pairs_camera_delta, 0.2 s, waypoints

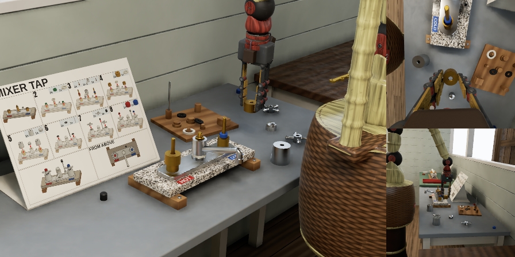R 170 -80 1862, -4 91 40, -84 -25 48, 39. Base. Camera 810, 4 -92 -40

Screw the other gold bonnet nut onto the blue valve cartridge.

position x=-13 y=-33 z=-39 rotation rx=-0.4 ry=+0.1 rz=-0.3 grip=-9 | base forward=+0 left=+0 turn_left=+0.0
